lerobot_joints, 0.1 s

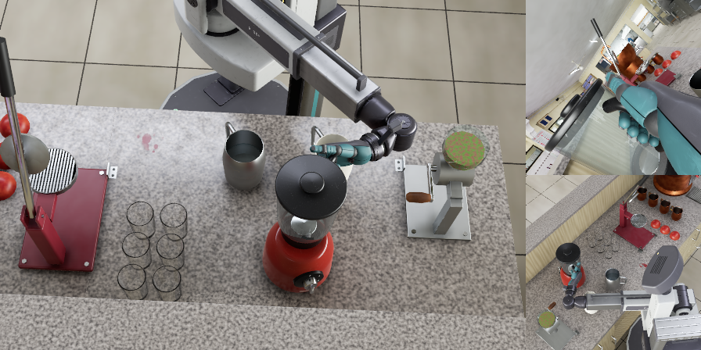R joints -88 95 174 87 99 -3, 297 640 1164, 90 43 5, 43 -90 0, 0, tips 64 96 79, 21 38 75, 5 37 77, -11 38 77, -28 42 74. Torso joints 586. Camera 903 1033 2501, -34 -33 -88, -73 68 3
{"j1.pos": -88.1, "j2.pos": 94.7, "j3.pos": 174.0, "j4.pos": 86.8, "j5.pos": 99.3, "j6.pos": -3.2, "grip.pos": 0, "thumb_x.pos": 64.3, "thumb_y.pos": 95.9, "thumb_z.pos": 79.4, "index_x.pos": 21.3, "index_y.pos": 38.2, "index_z.pos": 74.6, "middle_x.pos": 5.1, "middle_y.pos": 37.5, "middle_z.pos": 76.8, "ring_x.pos": -11.2, "ring_y.pos": 38.2, "ring_z.pos": 76.6, "little_x.pos": -28.1, "little_y.pos": 42.3, "little_z.pos": 74.0, "t1.pos": 586.2}

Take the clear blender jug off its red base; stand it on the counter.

{"j1.pos": -88.1, "j2.pos": 94.7, "j3.pos": 174.2, "j4.pos": 86.9, "j5.pos": 99.3, "j6.pos": -3.3, "grip.pos": 0, "thumb_x.pos": 63.4, "thumb_y.pos": 95.9, "thumb_z.pos": 79.5, "index_x.pos": 21.4, "index_y.pos": 37.2, "index_z.pos": 70.6, "middle_x.pos": 5.1, "middle_y.pos": 36.5, "middle_z.pos": 72.8, "ring_x.pos": -11.3, "ring_y.pos": 37.2, "ring_z.pos": 73.6, "little_x.pos": -28.1, "little_y.pos": 41.3, "little_z.pos": 73.0, "t1.pos": 586.2}
